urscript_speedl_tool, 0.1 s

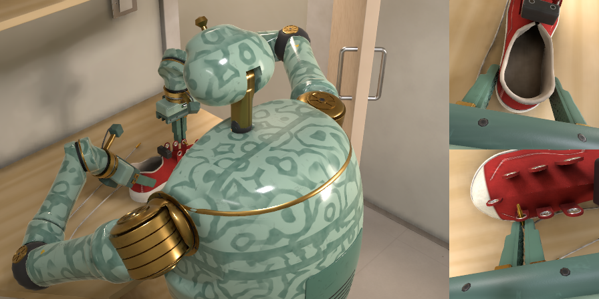R -131 961 1437, -1 100 -1, -72 -1 -70, 5. L -221 982 1296, 52 67 53, 71 1 -71, 63. Base. Camera 1041, -1 57 82, 100 1 0

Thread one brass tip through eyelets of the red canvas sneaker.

speedl(in_tool([0.000, 0.000, 0.000, 0.00, 0.00, 0.00]), a=5) # right
rq_move(255) # right
speedl(in_tool([0.000, 0.000, 0.000, 0.00, 0.00, 0.00]), a=5) # left
rq_move(131) # left
set_base([0.000, 0.000, 0.00])
